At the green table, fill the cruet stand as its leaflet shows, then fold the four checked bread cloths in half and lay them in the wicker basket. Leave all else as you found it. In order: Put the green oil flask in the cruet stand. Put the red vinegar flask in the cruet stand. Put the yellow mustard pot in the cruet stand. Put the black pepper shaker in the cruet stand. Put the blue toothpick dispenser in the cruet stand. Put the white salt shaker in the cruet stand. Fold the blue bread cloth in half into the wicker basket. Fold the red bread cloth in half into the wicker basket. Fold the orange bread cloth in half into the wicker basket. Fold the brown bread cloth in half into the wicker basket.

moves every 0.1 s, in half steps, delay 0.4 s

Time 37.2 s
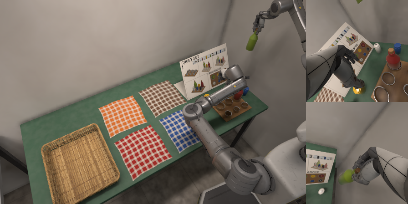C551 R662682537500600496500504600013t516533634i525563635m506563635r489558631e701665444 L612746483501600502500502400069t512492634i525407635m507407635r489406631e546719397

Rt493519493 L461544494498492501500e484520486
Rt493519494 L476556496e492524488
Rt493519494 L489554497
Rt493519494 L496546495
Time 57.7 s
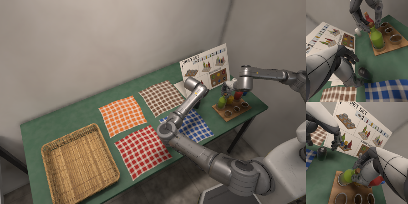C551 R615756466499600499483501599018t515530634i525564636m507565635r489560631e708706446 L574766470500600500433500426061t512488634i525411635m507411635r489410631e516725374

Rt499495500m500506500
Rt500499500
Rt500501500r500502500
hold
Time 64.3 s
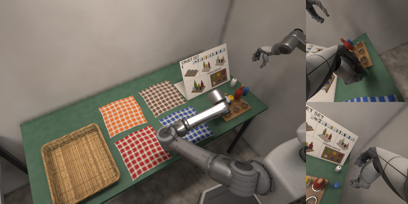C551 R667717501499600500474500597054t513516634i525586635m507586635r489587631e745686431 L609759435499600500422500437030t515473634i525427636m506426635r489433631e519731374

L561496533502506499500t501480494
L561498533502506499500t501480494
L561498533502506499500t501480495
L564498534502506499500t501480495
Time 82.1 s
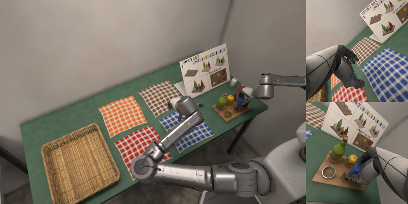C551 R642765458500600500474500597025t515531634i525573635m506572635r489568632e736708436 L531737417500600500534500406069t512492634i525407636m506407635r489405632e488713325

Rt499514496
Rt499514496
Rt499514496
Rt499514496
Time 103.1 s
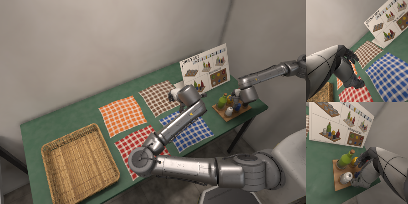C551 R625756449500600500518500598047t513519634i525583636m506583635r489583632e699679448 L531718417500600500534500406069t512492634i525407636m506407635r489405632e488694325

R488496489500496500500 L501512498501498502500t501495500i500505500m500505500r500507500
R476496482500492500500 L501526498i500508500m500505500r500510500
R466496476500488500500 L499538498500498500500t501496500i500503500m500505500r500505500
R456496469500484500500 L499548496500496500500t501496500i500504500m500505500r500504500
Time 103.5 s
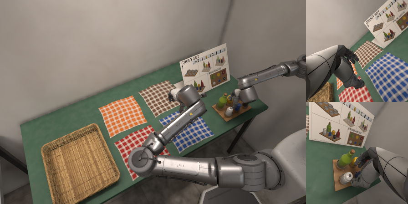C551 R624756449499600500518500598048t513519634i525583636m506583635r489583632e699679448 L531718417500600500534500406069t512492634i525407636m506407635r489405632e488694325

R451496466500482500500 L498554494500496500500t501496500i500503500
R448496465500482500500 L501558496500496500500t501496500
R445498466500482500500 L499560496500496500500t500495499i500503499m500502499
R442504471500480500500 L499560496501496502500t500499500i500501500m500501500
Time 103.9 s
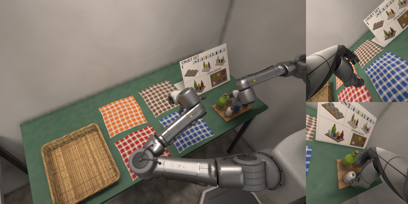C551 R619755445500600500511500599049t513518634i525584636m506583635r489584632e692680449 L530725417500600500536500407057t512487634i525413636m506413635r489414632e488699323

R442510479501478502500 L501558496502496501500
R442514487501478502500 L501560496500496500500i500499500m500499500
R443520495500476500500 L499558496500494500500
R444526501500476500500 L501558498
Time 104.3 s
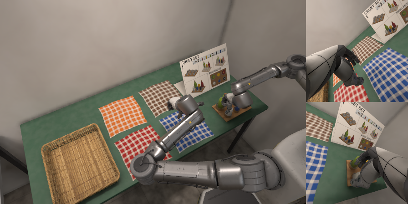C551 R608755439500600500499500600049t513518634i525584636m506583635r489584632e684680448 L530736417500600499538499408050t513482634i525416636m506416635r489415632e489704321

R446528507499476502500 L499560498501496502500
R446530509499476502500 L499560496501496502500
R447532511501476502500 L501560496500494500500e514530490
R451534510501476502500 L501558496
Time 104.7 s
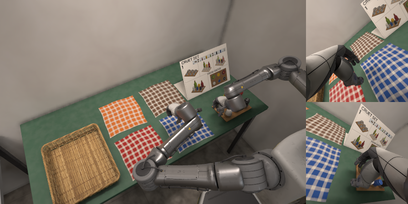C551 R594759436501600500481500598049t513518634i525584636m506583635r489584632e672682447 L529751416500600500542500409050t513483634i525416635m506416635r489416632e492714318

R459536509501476502500 L499558498502496499500
R467542507501482502500e490538493 L499558496
R474548505e485542490 L501554498
R486550502 L501550498
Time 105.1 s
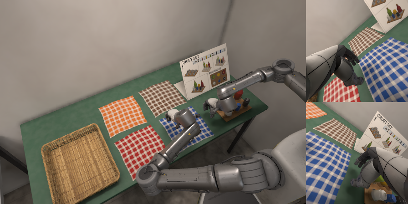C551 R582766437501600500464501593049t513518634i525584636m506583635r489584632e666686445 L528764416500600499545500411050t513483634i525416635m506416635r489416632e495721316

R494546502501500502500 L501544498
R500540500 L503538497
R502532499 L502528499
R503524497 L502522499
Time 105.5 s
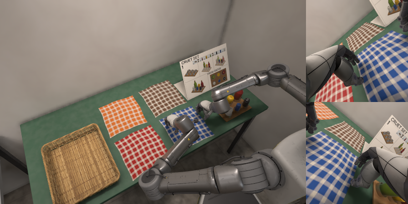C551 R575774439501600500454501589049t513518634i525584636m506583635r489584632e664691444 L528775415500600500546500411050t513483634i525416635m506416635r489416632e498726314

R504518499 L502516499
R502510499 L504510499
R502504499
hold
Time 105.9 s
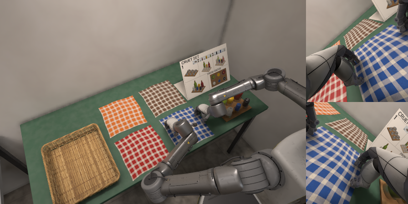C551 R574783439500600500454500589049t513518634i525584636m506583635r489584632e662697442 L528783415500600500546500411050t513483634i525416635m506416635r489416632e500731312

hold
hold
hold
hold
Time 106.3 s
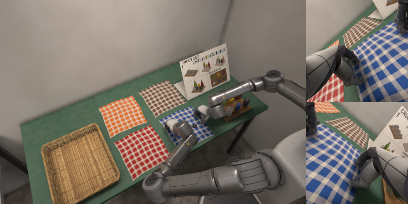C551 R574786439500600500454500589049t513518634i525584636m506583635r489584632e662699441 L528786415500600500546500411050t513483634i525416635m506416635r489416632e501732312

L502496499
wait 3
R501502498 L502502499
R501508498 L502508499
R504512499 L502512499
R504512499 L502512499
R502508499 L504510499
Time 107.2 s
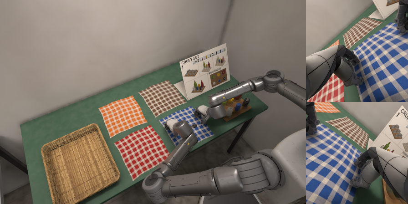C551 R574786439500600500454500589049t513518634i525584636m506583635r489584632e662699441 L528786415500600500546500411050t513483634i525416635m506416635r489416632e501732312

R501508498 L503508497
R501506498 Lt500499500
R502504499 Lm500501501
L502506499i500501500
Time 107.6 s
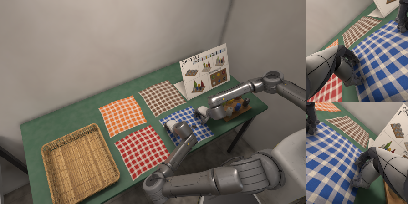C551 R574788439500600500454500589049t513518634i525583636m506583635r489584632e661700441 L528789416500600500546501411050t513483634i525416635m506416635r489416632e502733312

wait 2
Ri501501500m500501501 L503504497
hold
Lm501500500
hold
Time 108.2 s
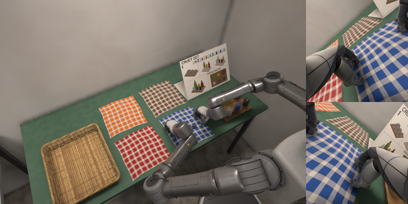C551 R574789439500600500454500589049t513518634i525583635m506583635r489584632e661700441 L528789416499600501546501411050t513482634i525416635m506416635r489416632e502733312

Rm501502501
Lt500499500
R501504498
hold
Rt500501500i500499500m500500501r500497500 Lr500503500
Rt500507500i499496500m500498500r500494500 Lt501491499i499505500m500502500r500506500
Rt501514498i499492499m500496499 Lt501483497i499509499m500505499
Rt501517497i499490499m500495499r500496500 Lt502478496i499512498m500506499
Rt502523495i499486498m500492499r500497500 Lt501478494i499516497m500509498r500503500
Rt500514497m500494499r500496500 Lt498510502i500501500m500501501r500499500
Rt500509498i499486498m500494499r500495500 L503504497498500501500t497515504i501494501m500500501r500501500
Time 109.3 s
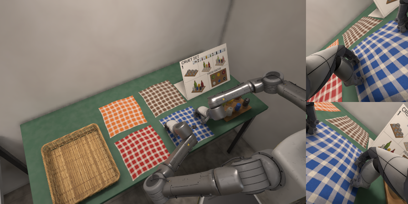C551 R574789439500600500455500589047t513519634i525583635m507583635r489580632e661700441 L528789416499600501546501411046t514479634i525417635m507416635r489419632e502733312

R505504495t497484504i501501501m500502501r500502500 Lt497516504i501495501
R503504497t497487504i501502501m500502502r500500499 L503504497t499504501i501500501m500502501r500503500
Rt497486503m500502501r500502500 L503506497t500498500i500502500m500500501r500505500
R502506499t499494501i501503501m500500501 Lt500491498i499506499m500502499
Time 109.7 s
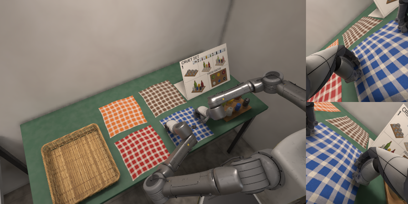C551 R574789439500600500455499589018t517541630i524575635m507575634r489576632e661700441 L528789416500600501546501411024t516465632i524426634m507423634r489422632e502734312

Rt499494501i501504501 Lt501486497i499509499m499504499r500503500
R501504498t499497501i501502501m500501501r500497500 Lt501480494i499513497m499507498r500502500
Rt500502500i500499500m500501500r500494500 Lt501484495i499514497m500506499
Rt500507499i500497500m500499500 Lt500491497m500505499r500503500
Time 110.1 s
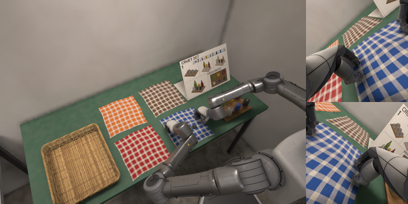C551 R574789439500600500454500589027t515531633i524573635m507575635r489576631e661700441 L528789416499600501546501411031t515470633i525424635m507423635r489425632e502734312

R502498499500500500500t501511498i500495499m500498500r500496500 L502498499500500500500t496520506i501495502m500498502r500498500
Rt501511498 Li501491503m500496502
Rt500507498i499495499m500497499r500498500 Li502489504m500495503
Rt500504499i500497499m500496499r500497500 Lt498509501i501491502
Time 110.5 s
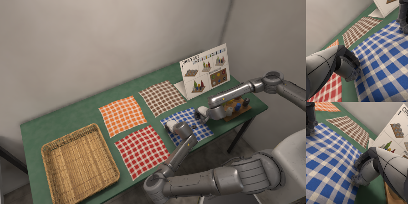C551 R574789439500600500455500589027t515530634i524572635m507574635r489572632e661700441 L528789416499600501546501411003t519450628i524433633m506430633r489428632e502734312

Rt499503499i500497499 Lt499507501i501492502
Rt498487503i501507502m500502501r500505500 Lm501498501
Lt500501500
L502502499
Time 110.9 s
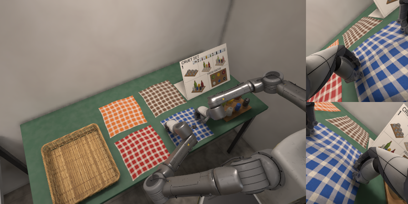C551 R574789439500600500455500589012t517541632i524567634m507572634r489569632e661700441 L528789416499600501546501411024t516468634i525429635m506427635r489426632e502734312

Ri500503500 Li500495500
R502500499t500500501i500499500m500499500r500499500 Lt500499500i500502500m500501500r500503500
R502504499t500501500i500499500 Lt500494499i499506499m499503499r500507500
L502504499t501488497i499510498m499505498r500507500
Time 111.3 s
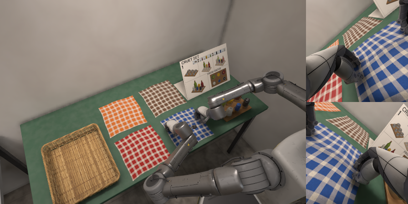C551 R574788439500600500454500589024t515531634i525571635m507572635r489573632e661700441 L528788416499600501546501411030t515473634i525426636m507426636r489426632e502734312

R502506499 Lt501483496i499512497m500506498r500505500
R503506497 Lt500502501i500501499m500500501r500497500
R502498499t500502500 L502498499500500500500m500498501
Rt500502500i500499500 Li501494501m500497501
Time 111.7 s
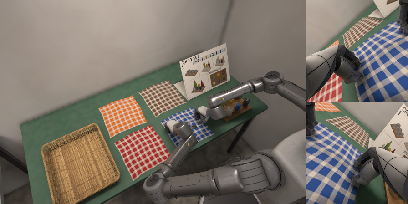C551 R574788439500600500455500589026t515529635i525572635m507572635r489572632e661700441 L528788416499600501546501411026t515470634i525427636m506428635r489430632e502734312

Lt499506501m500497501
Lt499505501i500499501
Lm500498501
Lt499504501
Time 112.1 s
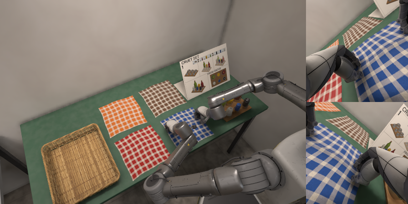C551 R574788439500600500455500589025t515530634i525571635m507572635r489572632e661700441 L528789416499600501546501411021t516467634i525429635m506430635r489429632e502734312

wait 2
Rt500499500
R501500498 Lt499504500
R502504499496500499500 L502502499496500499500
R502506499493498498500 L502502499493500496500i500500499
R502508499493498496500 L500504500493500496500
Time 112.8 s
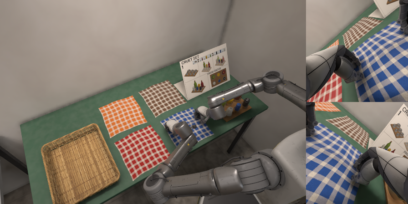C551 R574788439500600500455500589024t515531634i525571636m507572635r489572632e661700441 L528788416499600501546501411024t515469634i525429636m506429636r489429632e502734312

L502504499493500496500t500498500m501499500
R503506495i500501500 L503504495
R504506493498500499500m500500501 L506504490
R506506492 L507504490i500501500
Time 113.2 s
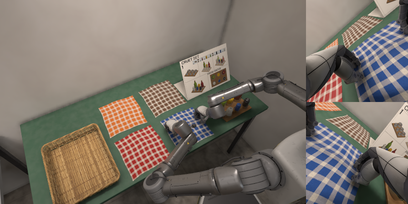C551 R573788440501600497454503589025t515530634i525571635m507571635r489572632e661700441 L528788416501600498546498411028t515473634i525429635m506429635r489429632e502733313

R506506492 L509504487t500499500i500502501
R506504492 L509504487i500501501m500503500
R506504492 L509504487m500505500
R506506492i500499500m500497500 L509504487
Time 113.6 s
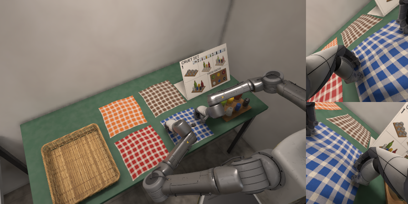C551 R574788439502600496454504589026t515530634i525572635m507572635r489572632e661700441 L528788415502600496546496411027t515471634i525428635m507425635r489429632e501732313

R506506492 L509504487m499505499
R506504490m500495500 L509504487i500504499m499503499
Rm500494499 L507504490m499503499
R506506492m500493499 Li500506498
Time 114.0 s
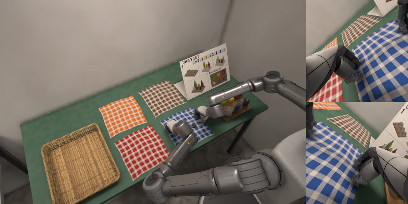C551 R574788439502600496454504589027t515530634i525572635m507574636r489572632e661700441 L529788414502600497546496411027t515470634i525426636m507428636r489429632e501733312

Li499507498m500501500
L503504495
Rm499494499 Li499505499
Lm500499500
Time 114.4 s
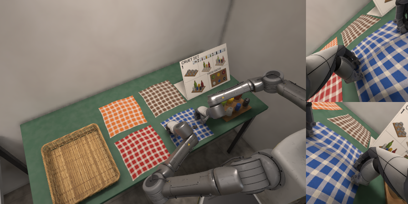C551 R574788438502600496454504589026t515530634i525571635m507573636r489572632e661700441 L530788412502600497546496411025t515470634i525426636m506430635r489429632e502733311

hold
Rm500498499 Li500501500
Ri500498500m501503500
Rm501504501 Li501500500
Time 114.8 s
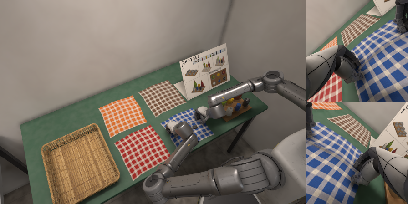C551 R574788438502600496454504589024t515530634i525572635m506569635r489572632e661700441 L530788412502600496546496411023t515470634i524431635m506430635r489429632e502733311

Lm501499501
Rt500502500i500497500m500500501r500498500 Lt500498500i500500501m500501501r500501500
R505504496t500504500i500498500m500499500r500495500 L503502495t500494499i500501500r500505500
R505504495t500501500i500499500r500496500 L505502495t501487497i499505499m500503499
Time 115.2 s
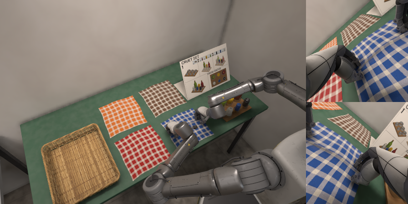C551 R574788438502600496454504589025t515530634i525572635m507569635r489572632e661700441 L530788412502600496546495411023t515470634i524431635m506430635r489429632e502733311

R506504492t500502500i500495500m500498500 L504504493t502478493i499511497m500506498r500505500
R506504492t500506499i500495499m500498500r500497500 L504502493t503474490i498515495m500509497
R506504492498500499500t500501500i500497499m500499500r500499500 L504502493498500501500t502479491i498514495r500502500
R506504492t500503500m500497500r500497500 L505500495t501483492i498513495m499507498r500503500
R506504492t500503499i500494499m500498499r500497500 L505502495t501484492
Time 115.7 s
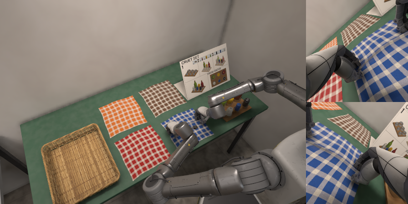C551 R574788438502600496454504589023t515532634i525573636m507569635r489568632e662700441 L530788412502600496546496411014t517462633i525432635m507431635r489433632e502733311

R507504494t500499500i500499500m500499500r500499500 L504502493t502479490i498517494m500507498r500503500
R506504492t500502500m500497500r500498500 L504504493t501480490m500506498
R506504492t500502500m500496500r500497500 L504504493t502477487i498520492m500507497r500502500
R506504492t501503500m500495500 L504504493t502477487m500507497r500502499
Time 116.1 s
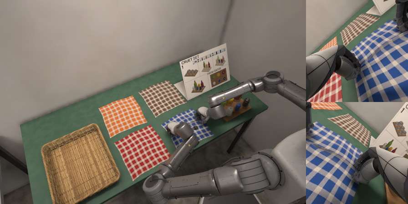C551 R575788437502600496454505589019t516535634i525573636m507567636r489566632e662700441 L530789411502600496546495411000t519451630i524436634m506437633r489436632e502733310

R507506494t501504500m500494499r500495500 L504504493498500499500t502475486i499521491m500507497
R506506492498498499500m500494499r500494500 L504504493t502475486m500507497
R506504492t500503500m500493499r500494500 L504504493t502475486i498522491r500501500
R506504492498500499500t500503500r500494499 Lt502475486m499508497
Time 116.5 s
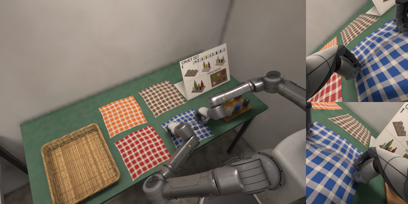C551 R575788436502600496454505589016t516537634i525575636m507564636r489563632e662700441 L531788410502600496546495411000t519450630i523436634m506439633r489439632e502733310

Rt500503500m499494500r500494499 Lt502475486m499509497r500501500
Rt500503500m499494499 L503502497t502476487i496522491r500501500
Rt500503500m500496499 Lt502477487i496524490r500502500
Rt500503500m500500499 Lt502476487m500508497
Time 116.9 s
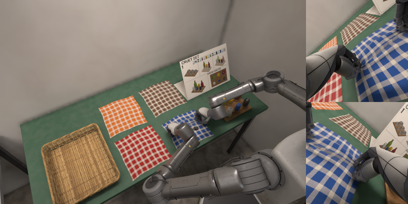C551 R575788435502600495454505588010t517541634i525575636m507559636r489556632e662700441 L531788410503600495546495411000t519449630i526436635m506439633r489440631e502733309

R505506496t500503501 L503504497t502476486
Rt501503500 Lt502475486i495524490m500509497
Rt501505500 Lt502475485m500509496r500501500
Rt501513495i499491498m500496499r500507500 Lt502475486
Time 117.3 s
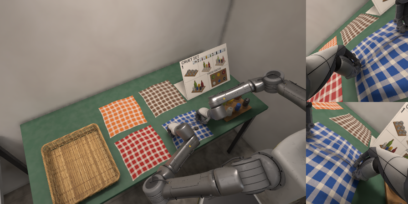C551 R575788435502600495454506589003t518544634i525572636m507556636r489551631e662700441 L531788410503600495546495411000t519447630i526436635m505440633r489442631e502733309

Rt503526487i498483495m499491496 Lt503474485m501510496r500502500
Rt505537477i497475491m499487493 Lt503475485i492515492
Rt504530481i498482493m499488494 Lt502475485i492515493
R504502499t503527483 Lt502476486
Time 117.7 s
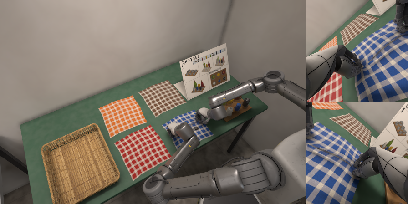C551 R576788435502600495454505589001t518548635i525573636m507557635r489551631e662700441 L531788410503600495546495411000t519447630i529444634m505441633r489443631e502733309

Rt502525484m500498499 Lt502476486m499511495r500501500
Rt502525484 Lt502476486m499512495
R502502499t502525484 Lt502476486i491515493
R502498499t502525484 L501500498t502477486r500501500
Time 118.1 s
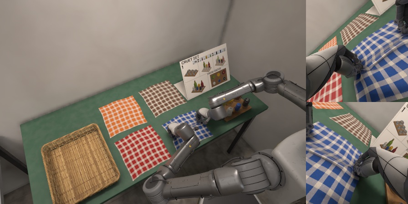C551 R576789435502600495454506588000t520559630i525567634m506546630r489558631e662700441 L531788409503600495546494411000t520444629i530445633m507440634r489445631e502733309

R502496499t502525484 L501494498t501480487i491517492r500502500
R502492499t502524484 L502490499501500502500t501481488
R504486499t502524484i497480492 L504486499t501481488i491520491m500502500
R504482499502500501500t502524485 L504482499502500501500t502479487i493525489
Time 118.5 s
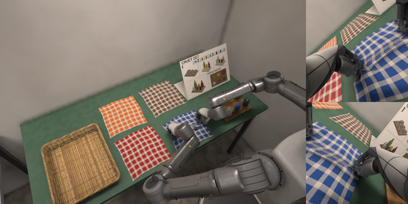C551 R576788435503600495454506588000t520560630i525568635m506546630r489558631e662700441 L531789409503600495546494411000t521439628i530444634m506450630r489446631e502733309

R504480499t502524485 L502478499t502479487i494528487
R503478497502500501500t502524484 L502478499502500501500t502479486i491525488m500502499r500501500
R501484498t502523484r500499500 L502484499t502479486
Rt502523484 Lt502479486
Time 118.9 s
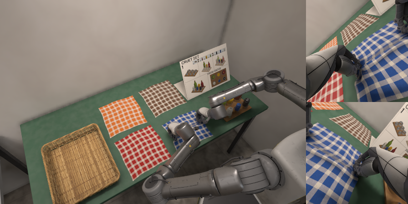C551 R576787435503600495454506588000t521560629i525568635m506546630r489558631e662699441 L531787409502600495546495411000t521440628i528438637m506452630r489447631e501732309

R502498499t502523485m500498500 Lt502479486
Rt504519487i498482493m500499500 L502498499t502479486r500498500
R501498502498500499500t503513491i498485495m500502501r500502501 L501498502498500499500t503486490i493520491m500499500r499495501
R497498505495500497500t499493499i499495498m500513503r500509501 L500496506495500497500t499506499i496507497m500490503r500491500
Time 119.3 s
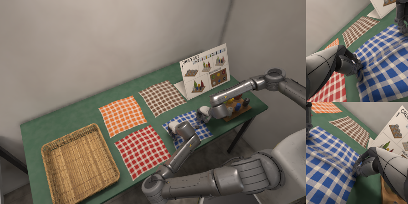C551 R576783435502600496454504589000t521561629i525568635m506546630r489557631e662696442 L531783409501600497546496411000t521440628i529440636m506452631r489448631e501731309

R496496507493500496500t495473503i500506501m501520504r500516500 L497496511493500496500t495529504i497488501m501477504r500481501
R496496509491500496500t494467504i501509502m501523505r500512499 L497496513491500496500t494532505i497480503m501480503r500485500
R494496510491500496500t495471504m500515502r500510500 L497496513491500496500t494532505i499484502m500487502
R494496510491500496500t497485502i500504501m500511501 L497496511491500496500t497516502i499491501m500492502r500493499
R496496507491500496500t499495501 L497496511490500494500t499506501i498497499m500495501
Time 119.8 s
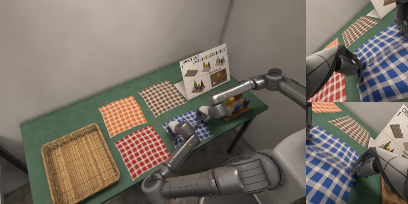C551 R575783436503600494454507588000t520556629i524567634m506552631r489562632e662696442 L531783410503600494546493411000t521441627i530443635m506447632r489442631e500730312

R496498509491500496500 L497496511490500494500i498499499
R496498509493500496500t500501500i500499499m500501500 L497496511493500496500
R496498509493500496500 L497496511493500496500t500499501
R496496507491500496500t500501500 L495496512491500496500
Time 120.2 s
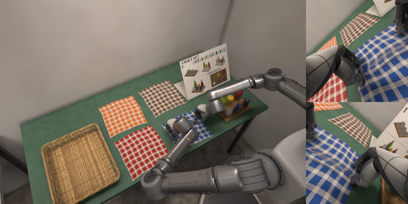C551 R574783438507599487454515588033t514525633i525576636m506573635r489574632e661696442 L530783413506599487546486412032t515475633i527425637m507428635r489427631e499729317

R496496509491500496500t500501501 L497496513491500496500t500499501i499501499
R498502507 L499500511493500498500
R501510502498500499500 L501508502
R501514498t500501500 L501514498
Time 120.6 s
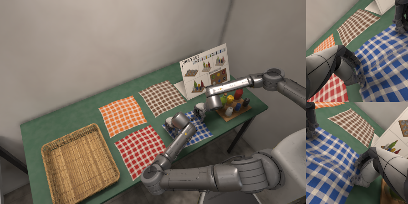C551 R573783439510598481455522587033t514525634i525575636m507575635r489575632e660696441 L529783415510598481545478413033t515475633i526424636m507426635r489424631e499727321

R501516498 L501516498
R504512499 L502512499
L504504499
hold
